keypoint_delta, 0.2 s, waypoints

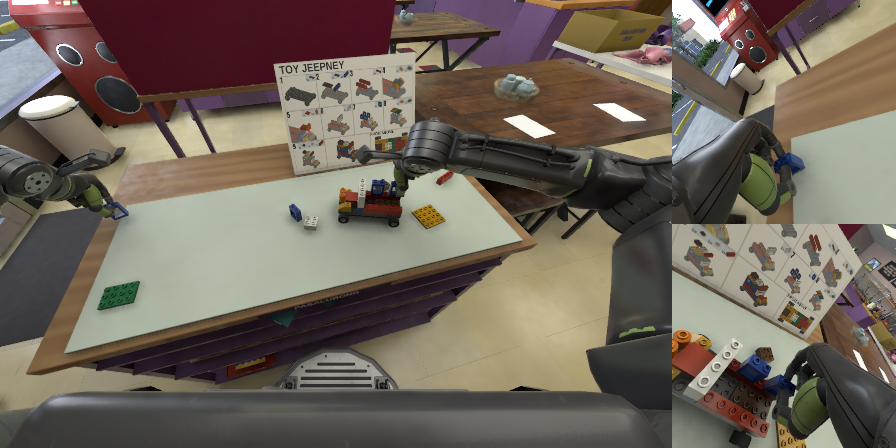R 160 395 423, 10 99 3, 11 -4 99, 4, tips 18 34 105, 18 60 107, 6 46 62, -10 43 56, -22 42 51. L -559 422 374, 0 100 0, 58 0 -81, 4, tips 18 -33 106, 18 -59 108, 7 -44 69, -10 -41 61, -22 -40 55. Base. Head 0 52. Camera 476, 0 79 62, 100 0 0

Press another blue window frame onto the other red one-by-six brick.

R500500500500500493501500506t500494501i500504500m500500500r500500501l500500500 L501454501497499503503499496t500495498i501506497m500500498r500500497l500499498
